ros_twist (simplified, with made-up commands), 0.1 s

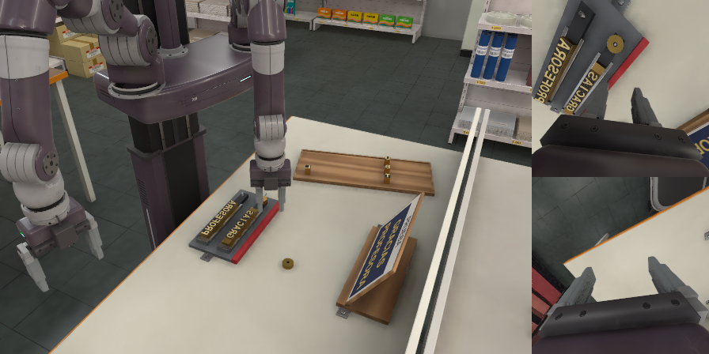R 294 -521 173, -1 1 -100, 0 100 1, 94. L 348 -50 66, 0 0 -100, 72 70 0, 42. Base. Camera 945 -686 751, -57 59 -57, 73 69 -2

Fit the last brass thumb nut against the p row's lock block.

right_twist: {linear: {x: 0.000, y: 0.000, z: 0.000}, angular: {x: 0.00, y: 0.00, z: 0.00}}
right_gripper: {position: 0.094}
left_twist: {linear: {x: 0.167, y: -0.095, z: 0.002}, angular: {x: -0.01, y: -0.02, z: 1.15}}
left_gripper: {position: 0.042}
cmd_vel: {linear: {x: 0.000, y: 0.000}, angular: {z: 0.00}}
